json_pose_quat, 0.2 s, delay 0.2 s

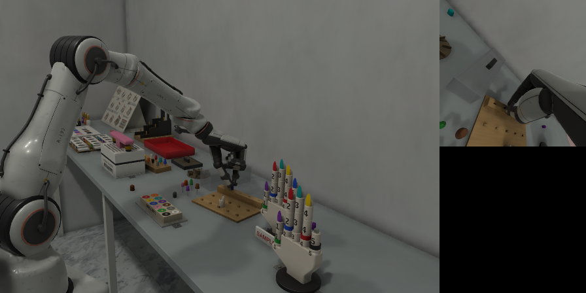R 728 -109 61, -5 -26 -96, 89 -45 8, 0, tips 22 57 177, 23 76 178, 9 64 90, -14 60 80, -31 59 72. Base. Camera -328 -705 508, 82 50 -26, 53 -85 2
{"arm": {"position": [0.728, -0.109, 0.061], "rotation": [0.101, 0.847, 0.514, -0.090], "gripper": 0.000, "thumb": [0.022, 0.057, 0.177], "index": [0.023, 0.076, 0.178], "middle": [0.009, 0.064, 0.090], "ring": [-0.014, 0.060, 0.080], "little": [-0.031, 0.059, 0.072]}, "base": [0.000, 0.000, 0.000]}

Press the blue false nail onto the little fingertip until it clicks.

{"arm": {"position": [0.720, -0.110, 0.092], "rotation": [0.098, 0.859, 0.493, -0.093], "thumb": [0.022, 0.065, 0.174], "index": [0.024, 0.067, 0.175], "middle": [0.009, 0.064, 0.089], "ring": [-0.015, 0.061, 0.079], "little": [-0.030, 0.059, 0.072]}}
